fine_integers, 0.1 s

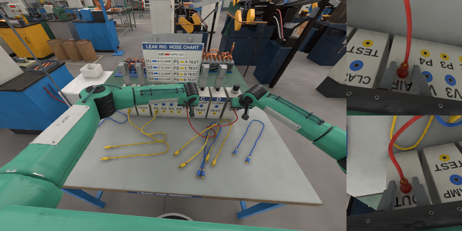R 734 -327 941, 51 1 -86, -1 100 1, 31. L 735 -40 939, 50 0 -87, 0 100 0, 31. Base. Camera 138 4 1461, 70 5 -71, 7 -100 0
73446,-32668,94082,-77,26086,133,3064,73476,-4008,93931,-48,26233,-57,3057,0,0,0

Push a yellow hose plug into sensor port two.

72346,-32263,95504,-416,26093,241,3364,72352,-3515,95564,-50,26226,-64,3457,-1,0,0
